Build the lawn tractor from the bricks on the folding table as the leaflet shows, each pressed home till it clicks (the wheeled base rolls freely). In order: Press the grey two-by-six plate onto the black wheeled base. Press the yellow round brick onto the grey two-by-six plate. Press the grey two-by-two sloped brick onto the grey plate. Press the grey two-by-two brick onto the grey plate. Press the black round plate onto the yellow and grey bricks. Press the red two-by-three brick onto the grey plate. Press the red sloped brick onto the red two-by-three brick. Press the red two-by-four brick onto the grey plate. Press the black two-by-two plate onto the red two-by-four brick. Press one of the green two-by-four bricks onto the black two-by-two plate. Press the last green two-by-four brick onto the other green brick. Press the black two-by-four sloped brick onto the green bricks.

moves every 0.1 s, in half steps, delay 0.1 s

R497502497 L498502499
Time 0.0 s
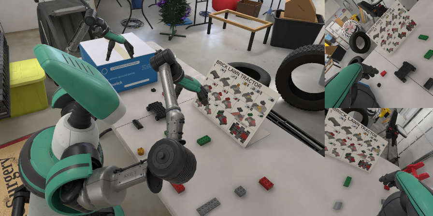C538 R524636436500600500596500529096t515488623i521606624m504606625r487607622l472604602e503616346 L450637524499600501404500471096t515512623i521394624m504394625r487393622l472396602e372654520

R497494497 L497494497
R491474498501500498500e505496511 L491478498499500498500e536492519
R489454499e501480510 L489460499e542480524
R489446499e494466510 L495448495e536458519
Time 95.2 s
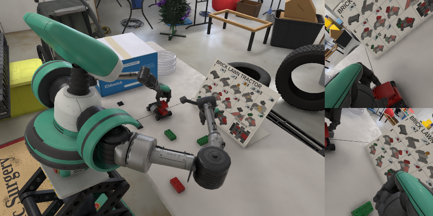C538 R553692469500600500534500594000t521544580i517547624m507544574r490540566l478539560e532641359 L503700515501600500415500448014t515475624i515434625m507455563r490457556l478458551e400669527

R521516476
R507514488
R501508496
hold
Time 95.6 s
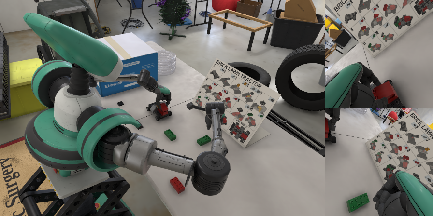C538 R557695466500600500531500595000t521544580i517547624m507544574r490540566l478539560e532641357 L503701514500600500415500448014t515475624i515434625m507455563r490457556l478458551e400670527

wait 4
R496500499
hold
hold
hold
L494504502
L493506504500498500500
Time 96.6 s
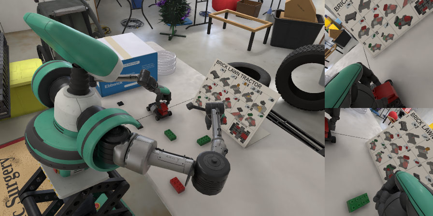C538 R556695466500600500531500595000t521544580i517547624m507544574r490540566l478539560e532641357 L503701515500600500415500448014t515475624i515434625m507455563r490457556l478458551e400670527

L495506503
L496504501500498500500
L496504499t502469488
L496504499
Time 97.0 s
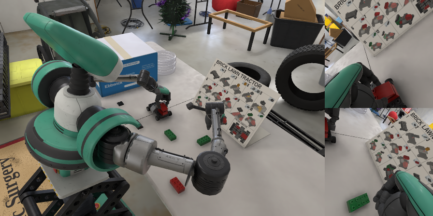C538 R556695466500600500531500595000t521544580i517547624m507544574r490540566l478539560e532641357 L502702515500600500415500447014t515474624i515434625m507455563r490457556l478458551e399670527

L498506499
L498506499
L498504499
L498504499
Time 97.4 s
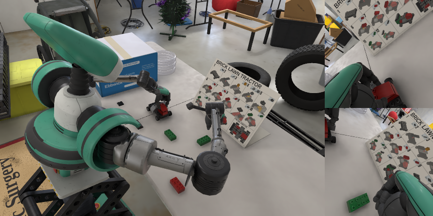C538 R556695466500600500531500595000t521544580i517547624m507544574r490540566l478539560e532641357 L502703515500600500415500447014t515474624i515434625m507455563r490457556l478458551e399670527

L498506499
L498506499
hold
hold
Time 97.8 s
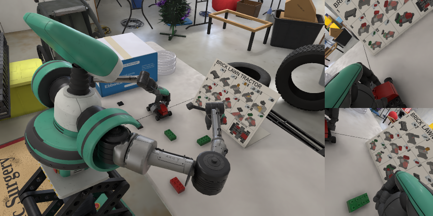C538 R556695466500600500531500595000t521544580i517547624m507544574r490540566l478539560e532641357 L502704515500600500415500447014t515474624i515434625m507455563r490457556l478458551e399670527

L498508499
L498512499
L498516499
L498518499
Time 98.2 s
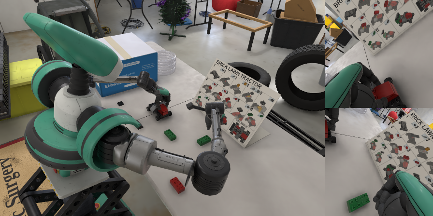C538 R556695466500600500531500595000t521544580i517547624m507544574r490540566l478539560e532641357 L502704515501600500416501447014t515474624i515434625m507455563r490457556l478458551e398671527

L498522501
L496526501
L496526501
L496528501t503470489
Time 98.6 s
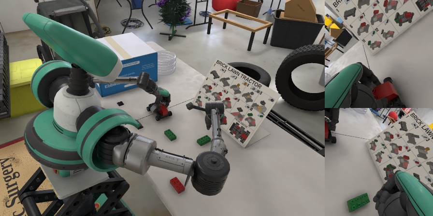C538 R556695466500600500531500595000t521544580i517547624m507544574r490540566l478539560e532641357 L502705515501600500415501447014t515474624i515434625m507455563r490457556l478458551e398671526

hold
hold
hold
L496520499t502477493i504522492
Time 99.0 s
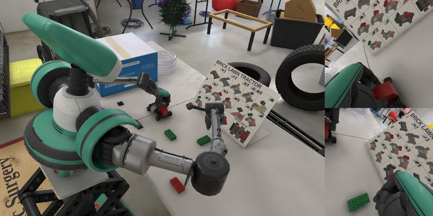C538 R556695466500600500531500595000t521544580i517547624m507544574r490540566l478539560e532641357 L502705515501600500415501447014t515474624i515435625m507455563r490457556l478458551e398671526

L496512499t500492498i501508498e512496499
L496506499t500501500i500499500
L496500501t500501500i500499500
L496498499t500501500i500498500
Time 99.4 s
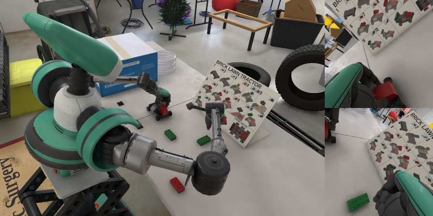C538 R557695466500600500531500595000t521544580i517547624m507544574r490540566l478539560e532641357 L502705515500600500415500447016t515476624i515433625m507455563r490457556l478458551e398670527

Lt500502500i500498500
L498496499t500505500i500495500m500500502r500501501l500501501
L498492499t500510500i500489500m500501506r500501502l500501504
L498484499t500514500i500485500r500502506l500501503
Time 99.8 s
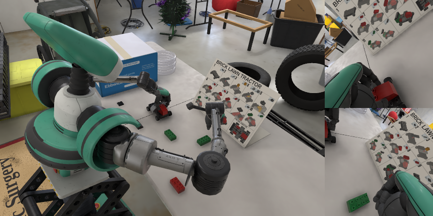C538 R556695466500600500531500595000t521544580i517547624m507544574r490540566l478539560e532641357 L502704516500600500415500447022t515479624i515429625m507455564r490458556l478459552e398670527

L499478496t500517500i500482500m500500506r500501504l501501505
L500470485500502500500t500518500i500482500m500500506l501501504
L501466473500506500500i500487500r501502503l501500503
L505474449500518500500r501502503l500500502
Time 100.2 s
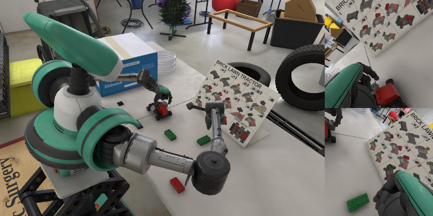C538 R557695466500600500531500595000t521544580i517547624m507544574r490540566l478539560e532641357 L502698514500600500415500448052t515499624i515407625m507456572r490459561l478460557e401668528

L507484426500528500500t500503500m500500502r500501503
L511494402500536500500
L513500391500542500500r500499502l501501501
L513502385500544500500e551506482
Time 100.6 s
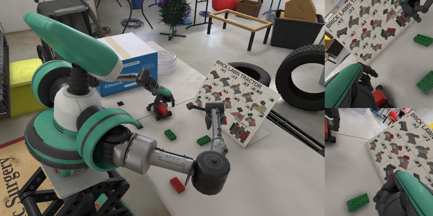C538 R556695466500600500531500595000t521544580i517547624m507544574r490540566l478539560e532641357 L504695496500600500405500468059t515504624i515403625m507456574r490461564l478460559e408670525

L514500382500546500500e555504479
L514500380500546500500e557506473
L514502380499546498500e560506468
L512502381500546500500
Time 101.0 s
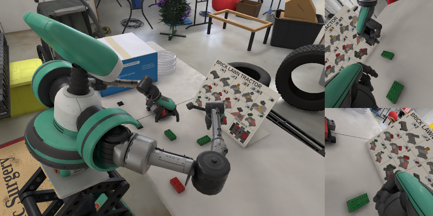C538 R557695466500600500531500595000t521544580i517547624m507544574r490540566l478539560e532641357 L508695471500600500400500502059t515504624i515403625m507456575r491460566l479461559e420671520

L514502380500546500500
L514500380498544499500
L512502381498544499500
L512502381500546500500
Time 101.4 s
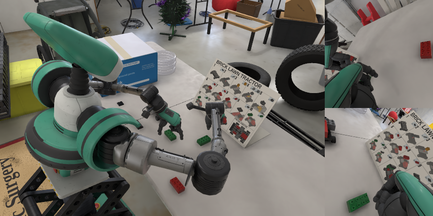C538 R557695466500600500531500595000t521544580i517547624m507544574r490540566l478539560e532641357 L512695445500600500407500536059t515504624i515403625m507456575r491460566l479461559e434671510

L514500380500546500500
L514500380498544499500e558486439
L512504383498544499500e558462447
L512516396498542499500e555444457
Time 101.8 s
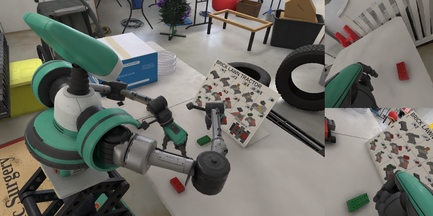C538 R557695466500600500531500595000t521544580i517547624m507544574r490540566l478539560e532641357 L515695419500600500424500565059t515504624i515403625m507456575r491460566l479461559e448666496

L510528413498536499500e544444462
L507544447498528499500e524468473
L504554476498520499500e507502486
L500548494498512499500
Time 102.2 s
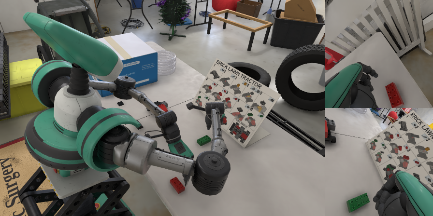C538 R557695466500600500531500595000t521544580i517547624m507544574r490540566l478539560e532641357 L517703403500600501443499583059t515504624i515403625m506456575r491460566l479461559e454658490

L498536501
L499518502
L496508501500498500500
hold
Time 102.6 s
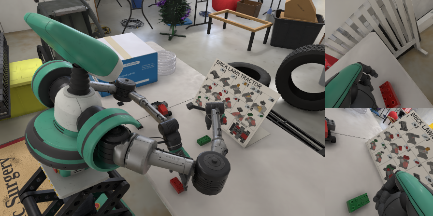C538 R557695466500600500531500595000t521544580i517547624m507544574r490540566l478539560e532641357 L518709403500600500446500584059t515504624i515403625m506456575r491460566l479461559e454661489

hold
L498508499t500496500i500503500
L496518499t500493500i500506500
L496526499
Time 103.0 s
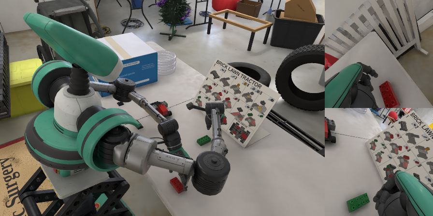C538 R557695466500600500531500595000t521544580i517547624m507544574r490540566l478539560e532641357 L517710403500600500446500584056t515502624i515404625m506456575r491460566l479461559e453662489

L496530499t500494500i500505500
L496526499t500494500i500505500
L498520499t500494500i500506500
L498514499t500494500i500505500
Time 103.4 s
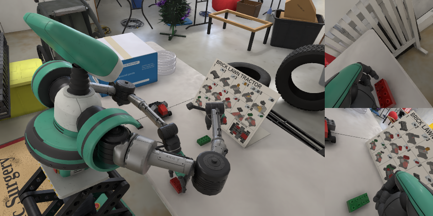C538 R557695466500600500531500595000t521544580i517547624m507544574r490540566l478539560e532641357 L517715403500600500446500584045t515494624i515412625m506456575r491460566l479461559e453664489

L498508499t500495500i500505500
Lt500495500i500505500
hold
Lt500488500i501512500m500500497r499499498l500499498
Lt501481498i502519498r500500497l500500497
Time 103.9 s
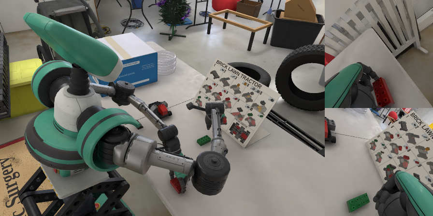C538 R556695466500600500531500595000t521544580i517547624m507544574r490540566l478539560e532641357 L517717403500600500446500584039t515490624i515416625m507456574r490460565l479461559e453664488

Lt501479498i502521498m500500497l501500497
Lt501478497i502521497m500500497r500500497l501500498
Lm500500497r500500497l501499498
Lm500500497l500500498
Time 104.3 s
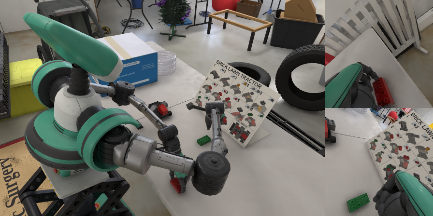C538 R556695466500600500531500595000t521544580i517547624m507544574r490540566l478539560e532641357 L517717403500600500446500584037t515489624i515417625m507456570r490460561l479460556e453664488

Lm500500497r500500497l500500498
hold
Lm500500497r500499497l500499498
L496488499
L496468499500498500500t502479497m500500497l500499498
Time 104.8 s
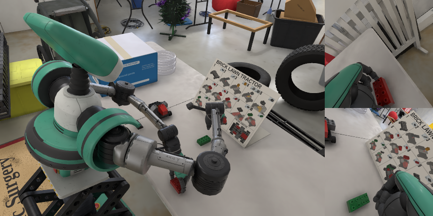C538 R557695466500600500531500595000t521544580i517547624m507544574r490540566l478539560e532641357 L517716403500600500446500584037t515489624i515416625m507456566r491459558l479460553e453664489

L498448499500492500500r499499499
L497432503500484500500
L493420519502474499500m500499499r499499499l500499499e503458528
L488418540502468499500e496436549
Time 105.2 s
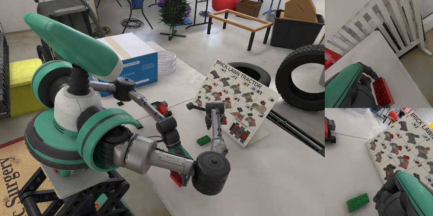C538 R557695466500600500531500595000t521544580i517547624m507544574r490540566l478539560e532641357 L517701404500600500436500577037t515489624i515416625m507456564r490459557l478459551e454657492

L481444577500464500500e475450571
L477476608501462502500r500498499e451480588
L473496623501462502500e435500590
L473500625501462502500e426510582
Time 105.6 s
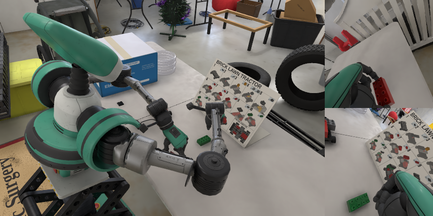C538 R556695466500600500531500595000t521544580i517547624m507544574r490540566l478539560e532641357 L513693425501600500417501556038t515489624i515417625m507455563r490457556l478458551e445650509

L473502625501462502500e420518573
L473504623501462502500
L473504625502462501500
L473504625502462501500
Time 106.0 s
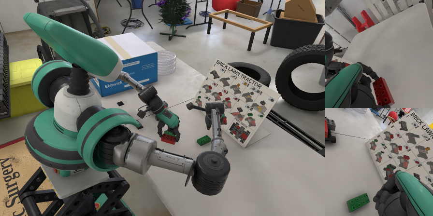C538 R556695466500600500531500595000t521544580i517547624m507544574r490540566l478539560e532641357 L507693453501600500405501530038t515489624i515417625m507455563r490457556l478458551e427652524

L471506626501462502500
L471506626501462502500e417494537
L473504623501462502500e423488529
L473502623502462501500
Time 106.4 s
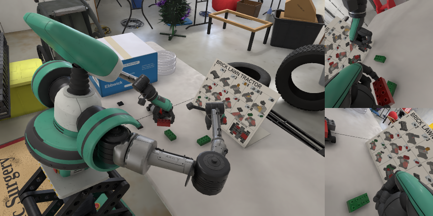C538 R556695466500600500531500595000t521544580i517547624m507544574r490540566l478539560e532641357 L502693480500600499400500502038t515489624i515417625m507455563r490457556l478458551e408651532

L473502623502462499500
L473502623500462500500
L473502623501462502500
L475502623501462502500e460488504
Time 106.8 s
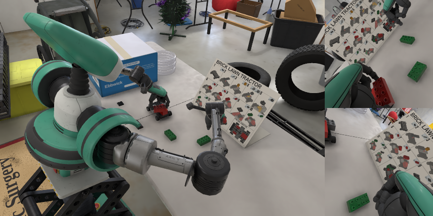C538 R556695466500600500531500595000t521544580i517547624m507544574r490540566l478539560e532641357 L496693507500600499404500473038t515489624i515417625m507455563r490457556l478458551e392649535

L476508614500464500500
L477516601502466499500
L482536571502472499500
L490550540502480499500
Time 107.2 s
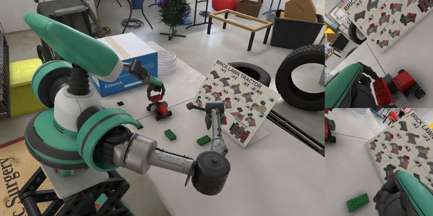C538 R556695466500600500531500595000t521544580i517547624m507544574r490540566l478539560e532641357 L492697529500600499413500450038t515489624i515417625m507455563r490457556l478458551e384648535

L494550518502488499500
L497538503
L498520499500500500500
hold
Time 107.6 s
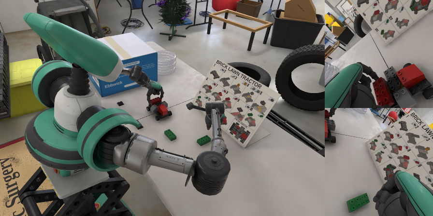C538 R557695466500600500531500595000t521544580i517547624m507544574r490540566l478539560e532641357 L491705531500600500416500446038t515489624i515417625m507455563r490457556l478458551e384651534

hold
L502502493
L503504489502502499500
L502506491
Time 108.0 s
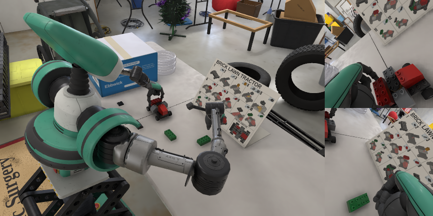C538 R557695466500600500531500595000t521544580i517547624m507544574r490540566l478539560e532641357 L492706531500600500416500446038t515489624i515417625m507455563r490457556l478458551e385651534

L500506494
L499506496
hold
L498504499
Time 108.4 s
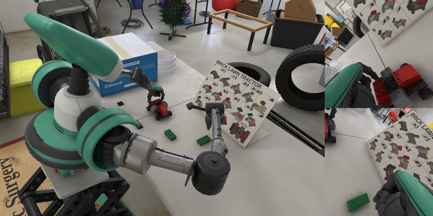C538 R556695466500600500531500595000t521544580i517547624m507544574r490540566l478539560e532641357 L492707530500600500415500447038t515489624i515417625m507455563r490457556l478458551e385652534

L498506499
L498506499
L498506499
L498506499
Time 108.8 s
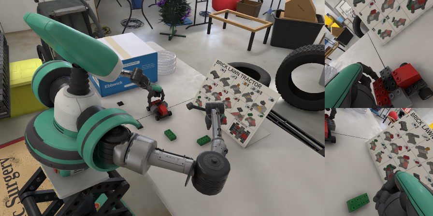C538 R556695466500600500531500595000t521544580i517547624m507544574r490540566l478539560e532641357 L492708530500600500415501447038t515489624i515417625m507455563r490457556l478458551e386652534

L498506499
hold
hold
hold
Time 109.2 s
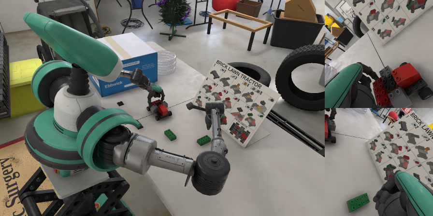C538 R556695466500600500531500595000t521544580i517547624m507544574r490540566l478539560e532641357 L492708530501600500415501447038t515489624i515417625m507455563r490457556l478458551e386652534

Lt502470495i503529495
L498506499t502467494i503531494
L498508499t502466493i503533493
L498510499
L496514499
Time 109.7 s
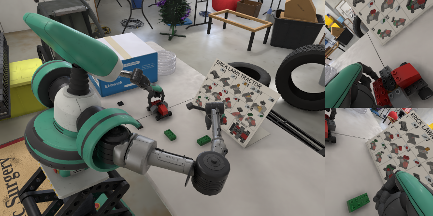C538 R556695466500600500531500595000t521544580i517547624m507544574r490540566l478539560e532641357 L492708530501600501415501447038t515489624i515417625m507455563r490457556l478458551e386652534

L496520499
L496524501
L496528501499500502500
L496532501
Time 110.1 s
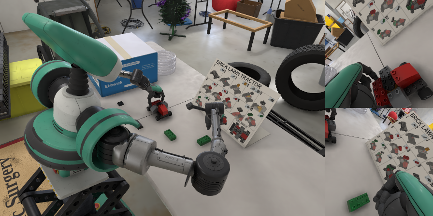C538 R556695466500600500531500595000t521544580i517547624m507544574r490540566l478539560e532641357 L492709530501600501415501447037t515489624i514417625m507455563r490457556l478458551e386653534

L496534501e518508499
hold
hold
hold
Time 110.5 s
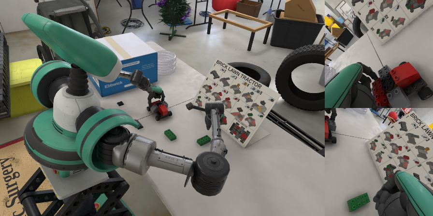C538 R556695466500600500531500595000t521544580i517547624m507544574r490540566l478539560e532641357 L493709530501600501415501447038t515490624i514418625m507455563r490457556l478458551e386652534

hold
hold
L494528500t503467494i504530494
L494522500t501484499i502515499
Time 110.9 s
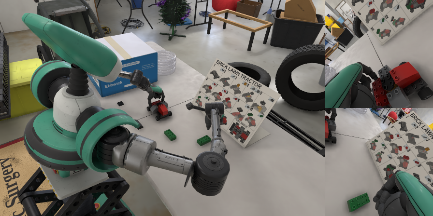C538 R556695466500600500531500595000t521544580i517547624m507544574r490540566l478539560e532641357 L493709530501600501415501447038t515490624i514418625m507455563r490457556l478458551e386652534

L494514500t500501500i500501500
L494506500i500499500
L496500499t500502500i500499500
L496494499t500502500i500499500
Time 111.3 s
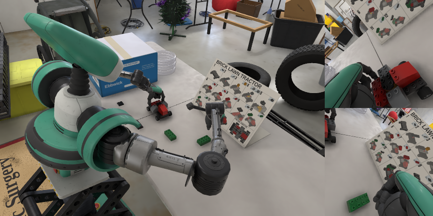C538 R557695466500600500531500595000t521544580i517547624m507544574r490540566l478539560e532642357 L492710530500600500415500447041t515492624i514415625m507455563r490457556l478458551e386652534

L496494499t500503500i500498500
L498494499t500508500i500492500m500501504r500501502l500501501
L498492499i500490500m500500506r500502506l501502505
L498486499t500505500i500494500m500500506r500502504l500501504
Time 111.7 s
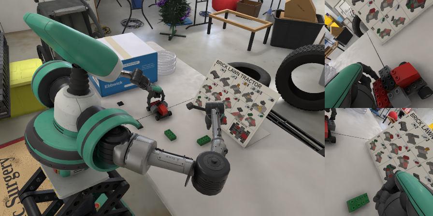C538 R556695466500600500531500595000t521544580i517547624m507544574r490540566l478539560e532641357 L492708530500600500415500447051t515499624i514408625m507456566r490458558l478459552e386652534

L498478499m500500506r500502507l500501503
L497470497m500501505l501502503
L497468497m500501504r500501505l501502503
L498474499r500500502
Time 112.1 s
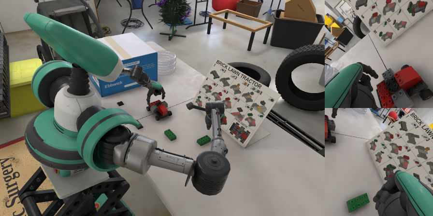C538 R556695466500600500531500595000t521544580i517547624m507544574r490540566l478539560e532641357 L492702530500600500415500447053t515500624i514406625m507457573r490460565l479462557e385650535

L500480500r500500501l500500502
L498490499r500500501
Ll500499501
L498502499l500499501
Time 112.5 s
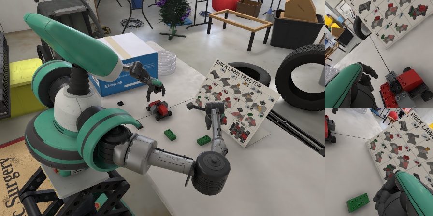C538 R556695466500600500531500595000t521544580i517547624m507544574r490540566l478539560e532641357 L492699530500600500415500447053t515500624i514406625m507457574r490460566l478461559e385649535

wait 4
Lt500503500i500497500
Lt500507500i500492500
Lt500510499i501489499
Lt500509499i501492499
Li501496499
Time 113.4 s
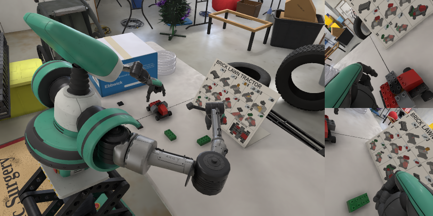C538 R556695466500600500531500595000t521544580i517547624m507544574r490540566l478539560e532641357 L492699530500600500415500447066t515508624i515397624m507457574r490460566l478461560e386649535

hold
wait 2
L492492500t501495501i500505501
L482482503t501490502i500511502
L461482508t500486501i499511501
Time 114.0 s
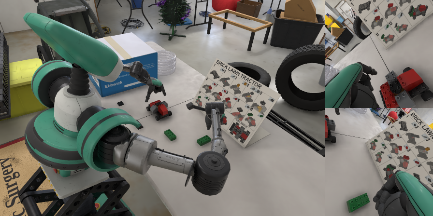C538 R557695466500600500531500595000t521544580i517547624m507544574r490540566l478539560e532641357 L491698530500600500415500447067t515509624i515397625m507457574r490460566l478461560e384648535

L440486514t500488497i500512497
L416492520t500490494i500512491
L399498525t500490488i501513485
L387502528t501489485i501510486
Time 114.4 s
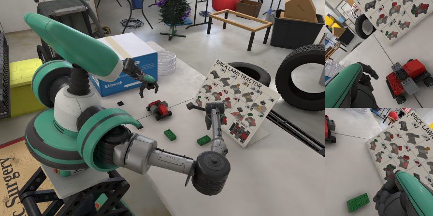C538 R557695466500600500531500595000t521544580i517547624m507544574r490540566l478539560e532641357 L477695534500600500415500447042t515494621i515415620m507457574r490460566l478461560e366644532

L380504530t500495491i500503493
L376508531t500496493i500502496
L380514530t499497499i500502500r500500499
L405542523t500499498i500501498r500499500
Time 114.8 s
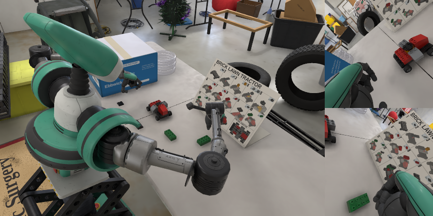C538 R556695466500600500531500595000t521544580i517547624m507544574r490540566l478539560e532641357 L452696540500600500415500447030t516485608i516422609m507457574r490460566l478461560e341633518

L436570515t500498499i500502499r500500499
L467580509t501495499i501505498m500500498r500500498l501500498
L488574503500498500500t500500499i500499500m500500501r500501500l501500500
L498556499r500500501
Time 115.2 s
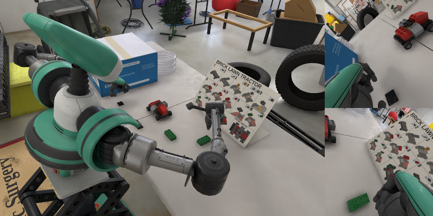C538 R556695466500600500531500595000t521544580i517547624m507544574r490540566l478539560e532641357 L440710543500600500415500447024t516481607i516426607m507457573r490460565l479461559e339631515

L498538499l500500501
L498520499
hold
hold
